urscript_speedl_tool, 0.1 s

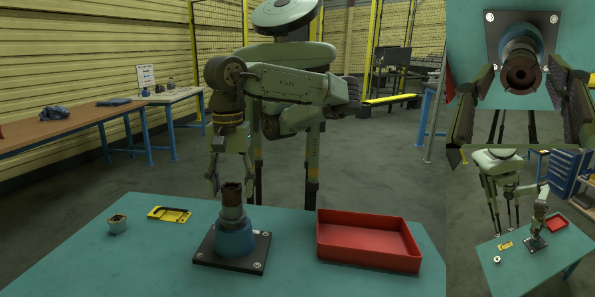R 3 287 565, 0 100 0, -96 1 28, 66. Base. Camera 451, -2 32 95, 100 5 0

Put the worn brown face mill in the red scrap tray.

speedl(in_tool([0.000, 0.000, 0.000, 0.00, 0.00, 0.00]), a=5)
rq_move(201)
set_base([0.000, 0.000, 0.00])
